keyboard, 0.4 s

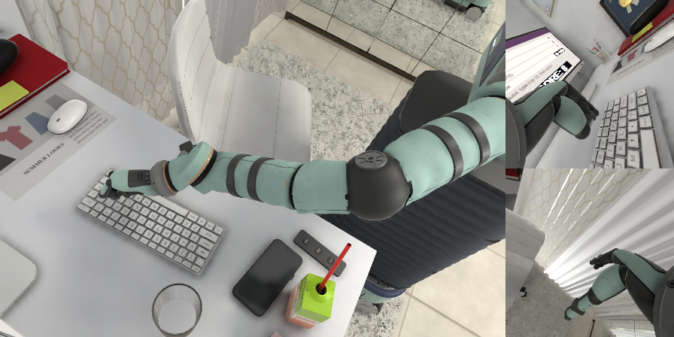R 350 320 1138, 0 100 0, -86 0 50, 81, tips 13 -10 103, 18 89 104, 3 90 105. L -156 654 329, -42 91 -6, 90 42 13, 0, tips 18 -37 68, 15 -38 104, 5 -37 62. Camera 714, 15 83 54, 99 -17 0

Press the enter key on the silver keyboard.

L> a33 f12 w34
